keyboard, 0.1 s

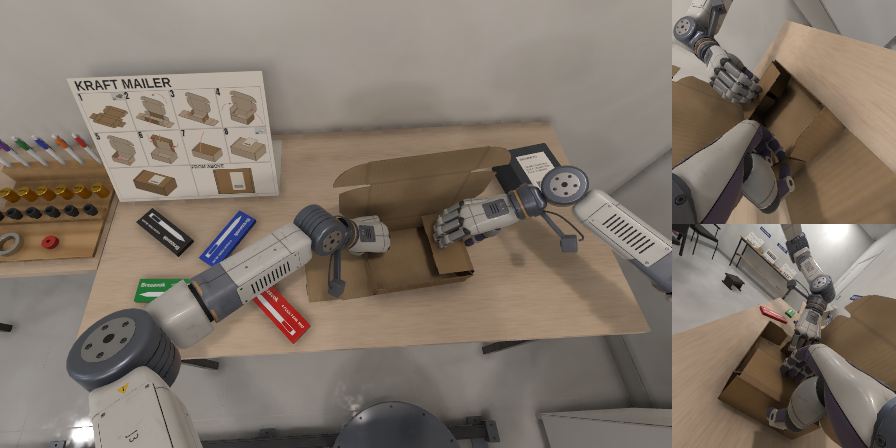R 253 654 298, -27 96 -3, -95 -27 -14, 55, tips 15 12 124, 21 81 125, 4 82 126, -12 82 122, -27 84 109. L 63 695 301, -3 97 25, -99 0 -12, 0, tips 18 -36 106, 20 -49 107, 6 -45 63, -10 -43 56, -22 -42 51. Base. Camera 728, -1 88 47, 100 2 0

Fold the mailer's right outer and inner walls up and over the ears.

R> middle -1 0 0
